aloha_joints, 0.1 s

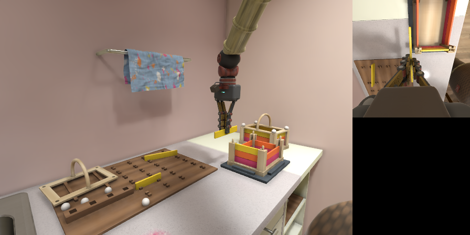R joints 29 20 28 81 1 50 55, 580 -295 166, 1 1 -100, -100 -9 -1, 5. Torso joints 329. Base. Camera 115 313 351, 78 -60 -18, -61 -79 -1
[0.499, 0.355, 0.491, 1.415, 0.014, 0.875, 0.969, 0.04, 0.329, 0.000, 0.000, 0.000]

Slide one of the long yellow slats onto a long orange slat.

[0.574, 0.399, 0.468, 1.360, 0.005, 0.906, 0.899, 0.00, 0.329, 0.000, 0.000, 0.000]
